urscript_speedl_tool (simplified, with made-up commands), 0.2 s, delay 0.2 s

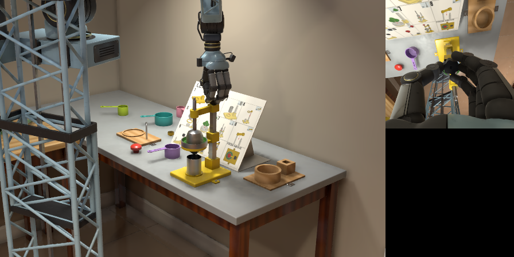R 80 547 1987, 3 100 -5, 50 -6 -86, 30, tips 0 -24 175, 30 12 175, 0 29 179, -30 11 175. Base. Camera 851, 0 32 95, 100 -1 0

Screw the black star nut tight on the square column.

speedl(in_tool([0.004, 0.001, 0.000, -0.03, -0.10, 1.70]), a=5)
rq_move(230)
set_thumb([0.000, -0.007, 0.000])
set_index([0.000, 0.006, 0.003])
set_middle([0.000, 0.000, 0.000])
set_ring([0.000, 0.000, 0.000])
set_base([0.000, 0.000, 0.00])
